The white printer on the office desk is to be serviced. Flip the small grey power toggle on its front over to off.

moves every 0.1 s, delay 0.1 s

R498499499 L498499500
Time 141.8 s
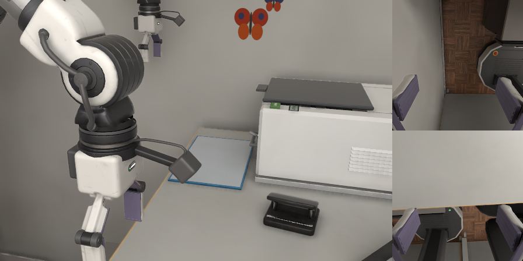C521 R476581351500600500473500404096e413482368 L469561550500600500473500404096e404478587

L503499494500500499500
L512499485500500498500
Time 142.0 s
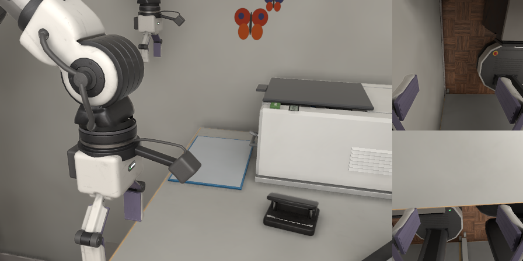C521 R476581351500600500473500404096e413482368 L469561550500600500473500404096e404478587

R499500499 L523499473499500496500
L532500462498500495500
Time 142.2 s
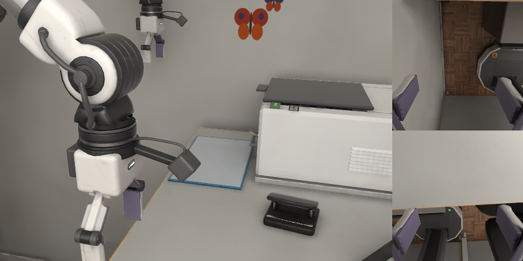C521 R476581351500600500473500404096e413482368 L473561546502600500473500404096e410469578

L538501456498500493500
L540502455498500493500
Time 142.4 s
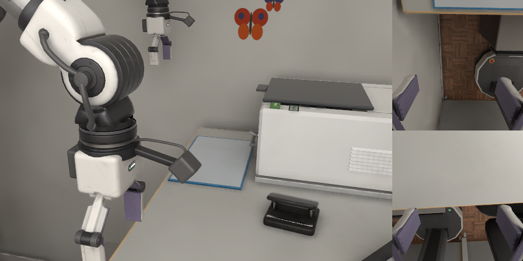C521 R476581351500600500473500404096e414482368 L479561539504600499473500404096e414465571

L539503456497500492500
L539503457497500492500
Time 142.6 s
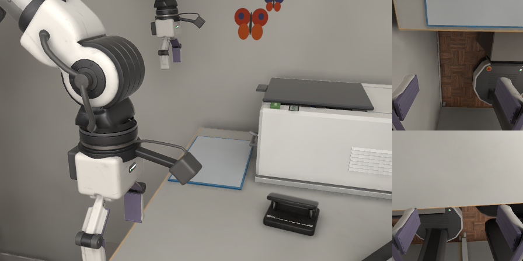C521 R477582350500600500473500404096e413482368 L487562530508600498473501404096e422460557

L539503457497500492500
L540504456497500493500
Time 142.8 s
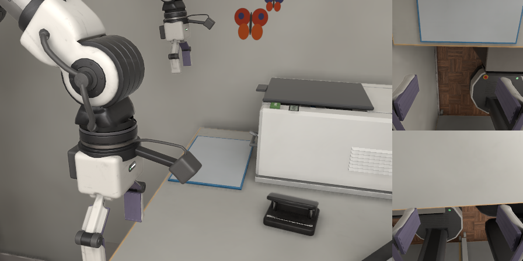C521 R476581351500600500473500404096e413481368 L497563520514599497473501404096e431458540

L540505456497500493500
L540507456497500492460
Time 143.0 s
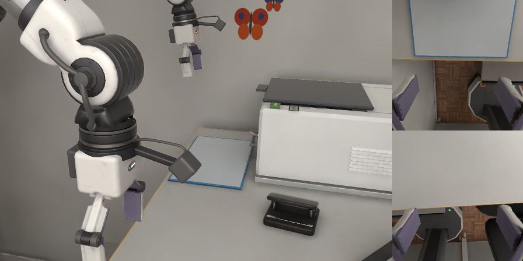C521 R476581351500600500473500404096e413481368 L503564514517598496473500404096e434459534

L540508457497501492460
L539510458497501493460
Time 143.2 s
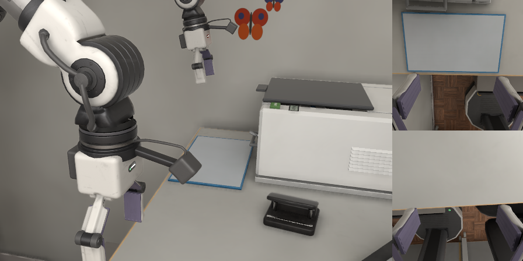C521 R476581350500600500473500404096e413481368 L511566505521598495473501404084e438461524

L538511460497500493460
L537514462498500493460
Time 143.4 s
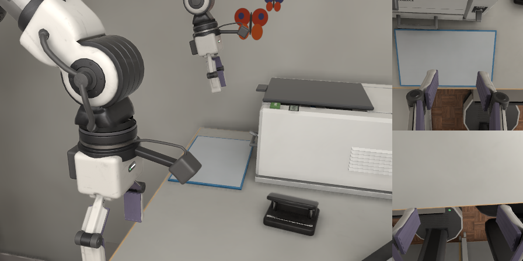C521 R476581350500600500473500404096e413481368 L519568497525597493473500404048e442466515

L532514468498500493460
L524513475498500495500
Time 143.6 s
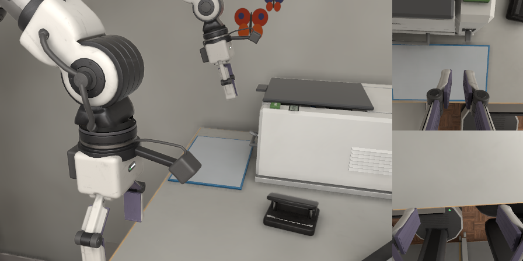C521 R476581350500600500473500404096e413481368 L528572488530595492473501404000e447475505

L514508485498500496500
hold
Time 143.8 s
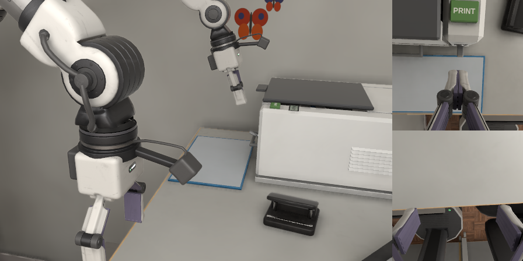C521 R477582350500600500473500404096e413481368 L532574485532594491473500404000e449478502

hold
L499498501
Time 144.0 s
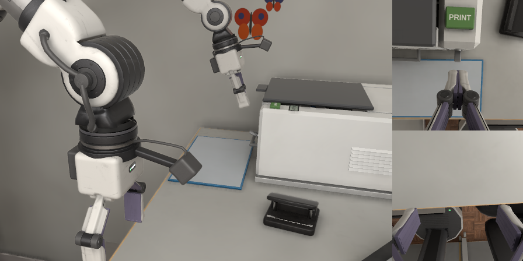C521 R476581350500600500473500404096e413481368 L532574484533594491473500404000e449479502

hold
hold
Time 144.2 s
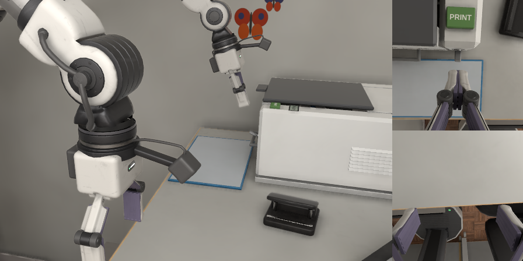C521 R476581350500600500473500404096e413481368 L532574484533594491473500404000e449479502

hold
L498499500
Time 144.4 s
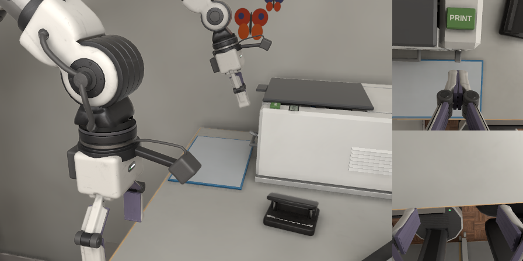C521 R476581350500600500473500404096e413481368 L533574484533594490473500404000e449479502

L497498501
hold
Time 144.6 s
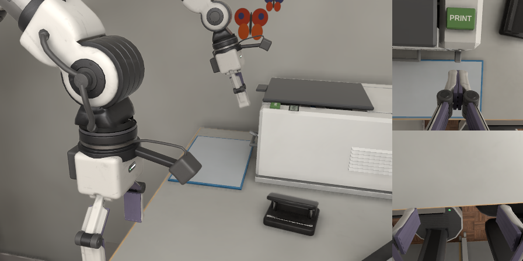C521 R476581350500600500473500404096e413481368 L532574484533594490473500404000e449479502

hold
hold
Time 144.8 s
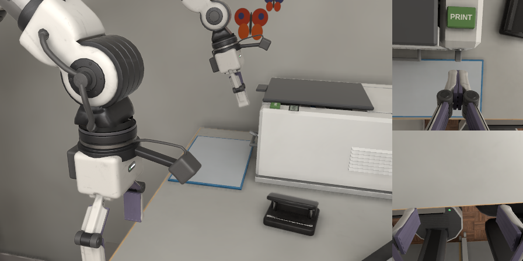C521 R476581350500600500473500404096e413481368 L532574485533594490473500404000e449478503

L501506499
L504515498
L507524497
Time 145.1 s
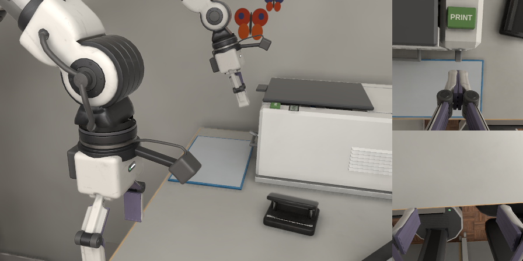C521 R476581350500600500473500404096e413481368 L532575484533594490473500404000e449479502

L509527496
L507526497
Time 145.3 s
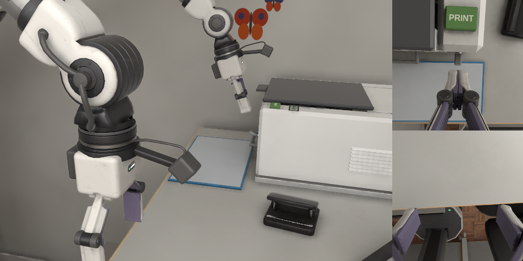C521 R476581350500600500473500404096e413481368 L535581484533594491473500404000e452487501

L504523498
L501517500
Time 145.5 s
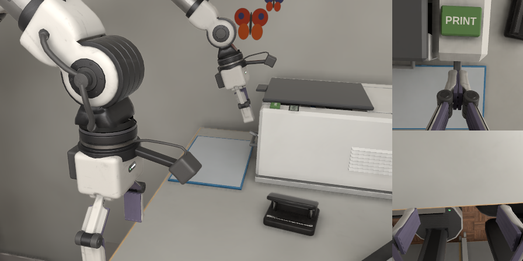C521 R476582350500600500473500404096e413481368 L536585483532594491473500404000e453489500

L498514500
L498511500
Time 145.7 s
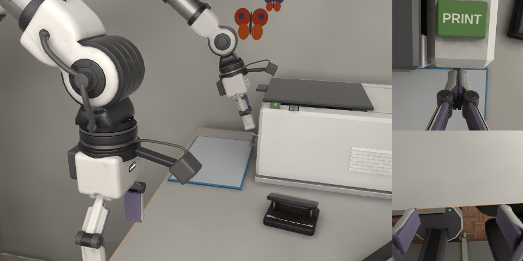C521 R476581350500600500473500404096e413481368 L537590483533594491473500404000e454493500

L497512500
hold
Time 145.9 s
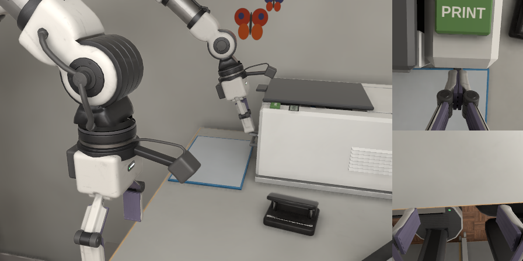C521 R476581350500600500473500404096e413481368 L536592483533594491473500404000e455495499

L499503500
hold
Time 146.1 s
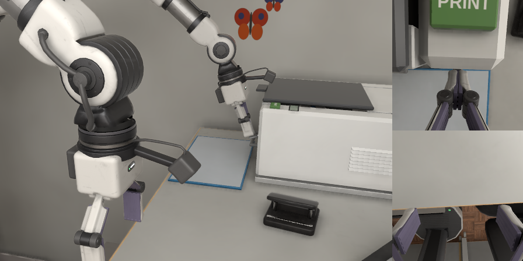C521 R477582350500600500473500404096e413481368 L536594483533594491473500404000e455495499

hold
L495494502
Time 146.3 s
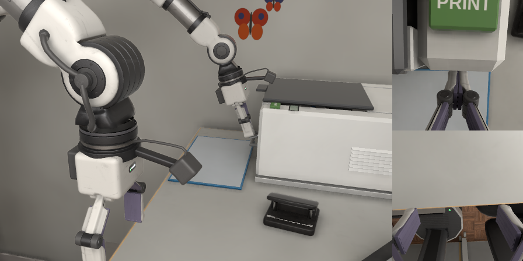C521 R476581350500600500473500404096e413481368 L536594483533594491473500404000e455496499

L491488505500500500540
L485479512500500500540
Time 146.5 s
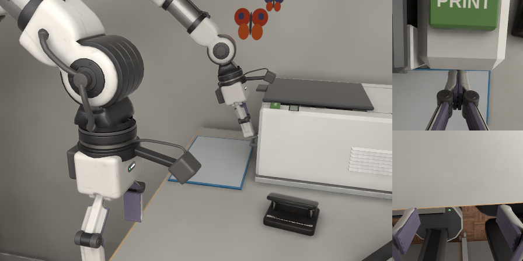C521 R476581350500600500473500404096e413481368 L535593483533594491473500404000e454493500

L479474519500500500540
L473471526500500500540
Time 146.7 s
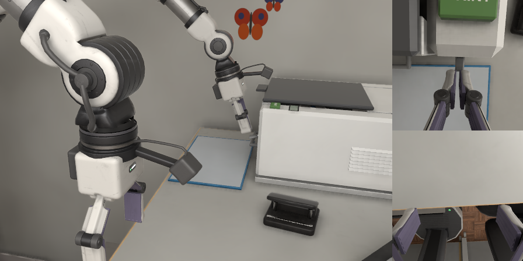C521 R477582350500600500473500404096e413481368 L534590485533594490473500404013e453490501

L471472530500500500540
L473476529500500501540
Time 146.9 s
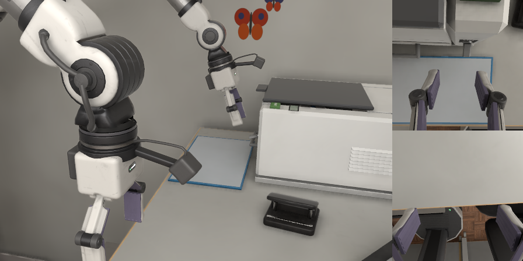C521 R476581350500600500473500404096e413481368 L527583491534594490473500404056e449477509

L478481524501500501531
L487489514
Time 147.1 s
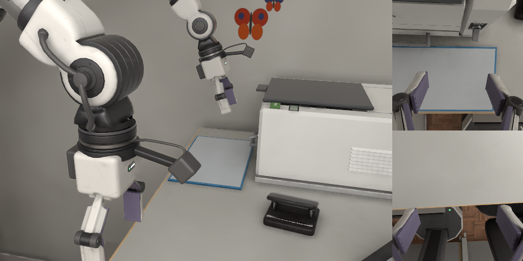C521 R476581350500600500473500404096e413481368 L523580496534594490473499404087e448474513

L494495505
L498499500
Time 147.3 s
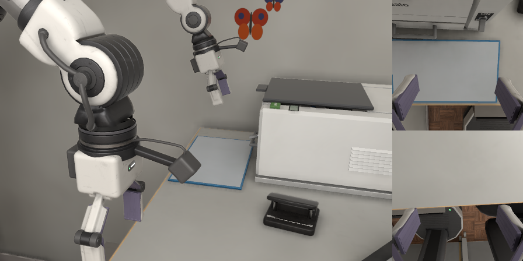C521 R476581351500600500473500404096e413481368 L520577499533594490472500404095e446471516

hold
L498499500500500500500
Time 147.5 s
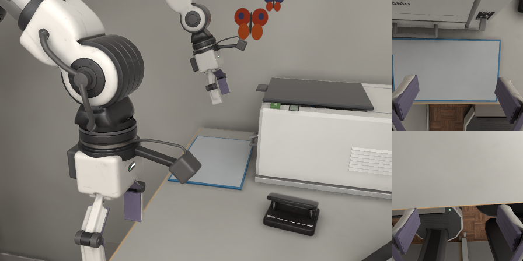C521 R476581350500600500473500404096e413481368 L520577499533594491473500404095e446471516

hold
hold
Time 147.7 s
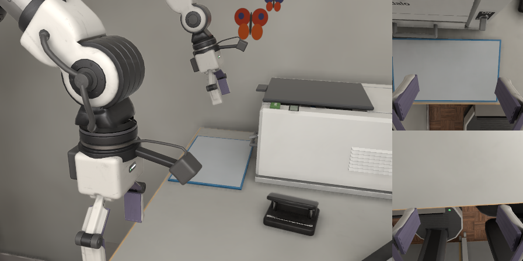C521 R476581350500600500473500404096e413481368 L520577499533594491473500404095e446471516

hold
hold
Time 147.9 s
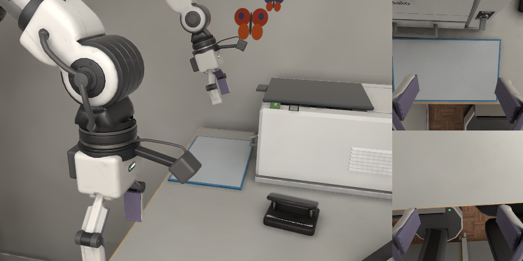C521 R476581351500600500473500404096e413481368 L520577499533594491473500404095e446471516

hold
hold
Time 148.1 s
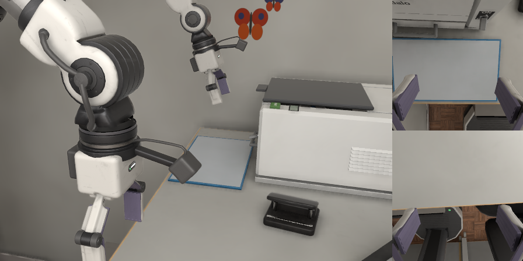C521 R476581350500600500473500404096e413481368 L520577499533594491473500404095e446471516

hold
hold
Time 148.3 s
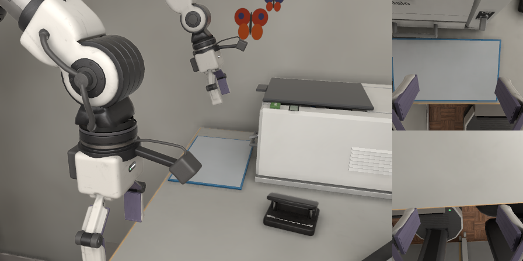C521 R476581350500600500473500404096e413481368 L520577499533594491473500404095e446471516

hold
hold
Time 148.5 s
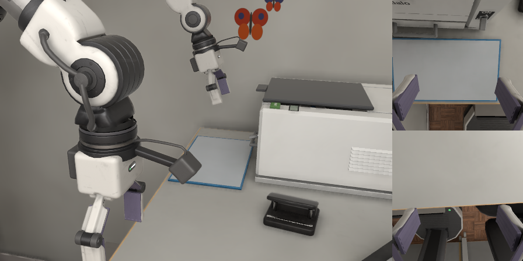C521 R476581350500600500473500404096e413481368 L520577499533594491473500404095e446471516

done
